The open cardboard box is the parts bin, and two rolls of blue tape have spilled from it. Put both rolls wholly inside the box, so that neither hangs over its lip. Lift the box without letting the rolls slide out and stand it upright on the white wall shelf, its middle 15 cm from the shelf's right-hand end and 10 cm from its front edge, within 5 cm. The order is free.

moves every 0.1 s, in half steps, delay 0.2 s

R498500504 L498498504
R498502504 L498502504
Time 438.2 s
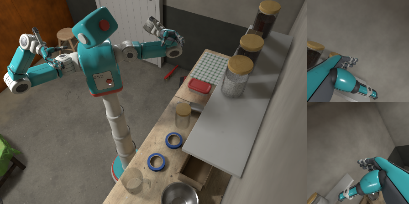C553 R413646410600501500500509400064t510492581i514569582m503570583r492570580l481569568e348687418 L510657434502502400401514498063t510508581i514431582m503430583r492430580l481431568e513704484

R497510502e504514495 L498510504e500512496
R497522502e506526494 L497522502e500524493
R498534501e506538494 L497534502e502536492
R499544503e504546495 L498544501e502546492
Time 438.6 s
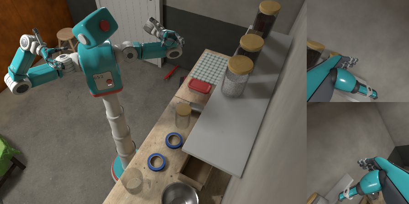C553 R412649410600501500499509400064t510492581i514569582m503570583r492570580l481569568e348689417 L510660435502502400401514498063t510508581i514431582m503430583r492430580l481431568e513707484

R498552504e501554497 L499552503e501556490
R498556504e499556498 L498556504e500562488
R498550504e499552498 L496550505e499554491
R497544502e501546497 L498544504e500546493
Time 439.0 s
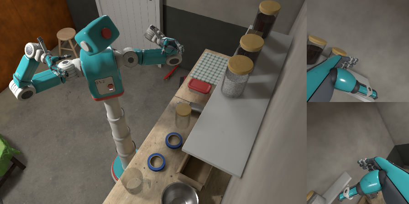C553 R413658410600501500500509400064t510492581i514569582m503570583r492570580l481569568e349697417 L510669434502502400401514498063t510508581i514431582m503430583r492430580l481431568e513715482

R496540505e504542495 L498538504e501540497
R498538504e504540495 L497536502e501538497
R498536501e502538496 L497536502e502538496
R498540501e502542499 L499540503e501542494
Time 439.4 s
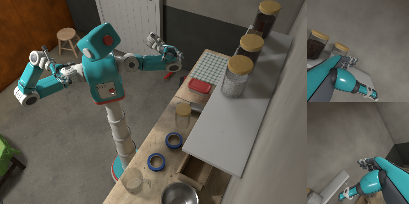C553 R412668410600501500500509400064t510492581i514569582m503570583r492570580l481569568e349707416 L510678435502502400401514498063t510508581i514431582m503430583r492430580l481431568e513726480

R498542504e502544499 L499542503e501544494
R498546504e502546496 L498546504e501548494
R498540504e504544495 L498540504e501542497
R497542502e502546496 L497542502e501544494
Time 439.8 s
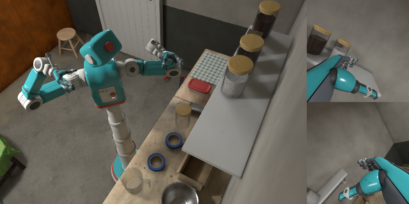C553 R413677410600501500499509400064t510492581i514569582m503570583r492570580l481569568e349716416 L510687434502502400401514498063t510508581i514431582m503430583r492430580l481431568e513734479

R497544502e502546496 L497544502e501544494
R498544504e502546496 L498542504e501546494
R498540504e502542496 L498540504e501542494
R498538504e504540495 L498538504e501540494
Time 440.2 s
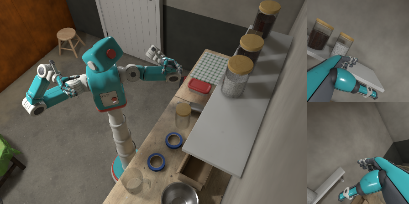C553 R412686410600501500499509400064t510492581i514569582m503570583r492570580l481569568e349725416 L510697434502502400401514498063t510508581i514431582m503430583r492430580l481431568e514744478

R499532503e507536493 L498530504e502532499
R499520503e508524495 L499520503e501520502
Re505512497 Le500510500
hold
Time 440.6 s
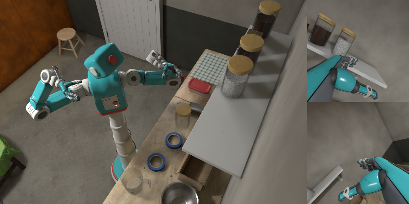C553 R413694410600501500499509400064t510492581i514569582m503570583r492570580l481569568e350733415 L510704435502502400401514498063t510508581i514431582m503430583r492430580l481431568e514752477

R497500502
hold
L497500502
hold
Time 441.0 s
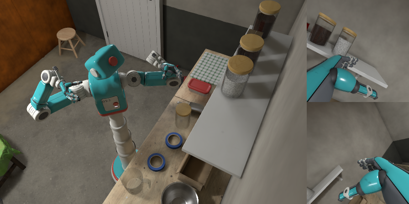C553 R413694410600501500500509400064t510492581i514569582m503570583r492570580l481569568e351735414 L510705435502502400401514498063t510508581i514431582m503430583r492430580l481431568e514753477

R498500504 L498502501
L500508496506502499500
L503518486516504495500
L507532477527506490500
L509548466538510486500
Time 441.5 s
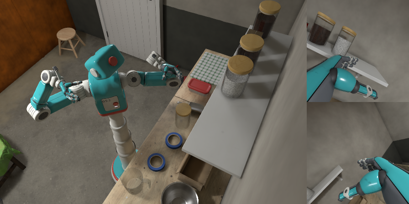C553 R413694410600501500499509400064t510492581i514569582m503570583r492570580l481569568e351735414 L510706433501505400401515500063t510508581i514431582m503430583r492430580l481431568e514753477

L513566457548516482500
L514584454557522478500
L511600453562528475500
L509616457567536472500
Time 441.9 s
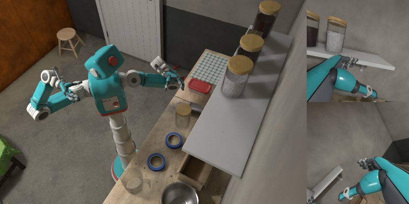C553 R413694410600501500499509400064t510492581i514569582m503570583r492570580l481569568e351735414 L513721424493540409405525518063t510508581i514431582m503430583r492430580l481431568e513760475

L506632464569544471500e480556494
L497644473567554472500e474560500
L492652484561560474500e468562508
L489658493552564474500e462562519
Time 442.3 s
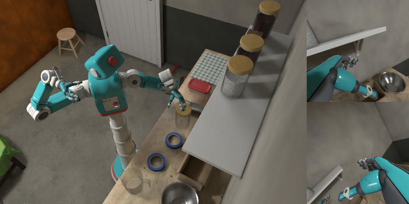C553 R413694410600501500499509400064t510492581i514569582m503570583r492570580l481569568e351735414 L514749416482580443422524558063t510508581i514431582m503430583r492430580l481431568e509772474

L484662505545568477500e456560528
L479662520538568481500e451554535
L477660531524560482500e444550542
L490656532508538479500e434548553
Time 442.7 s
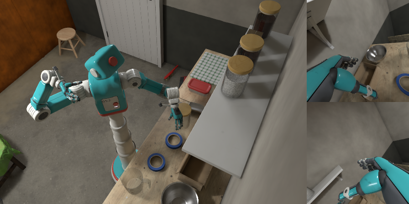C553 R413694410600501500499509400064t510492581i514569582m503570583r492570580l481569568e351735414 L511780417478595479457510590063t510508581i514431582m503430583r492430580l481431568e502782478

L505650539496516472500e427538560
L511640555495504465500
L508624573502500461500
L504604582509500461500
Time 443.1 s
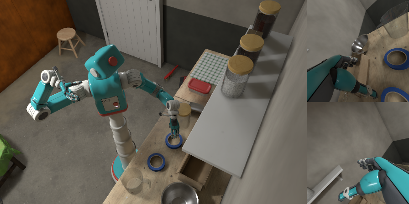C553 R412694410600501500500509400064t510492581i514569582m503570583r492570580l481569568e351735414 L511816426494599488480510597063t510508581i514431582m503430583r492430580l481431568e484793492

L500584583511502465500
L497564575511502469500e450494533
L498544560511502476500e460496523
L498526542509500485500
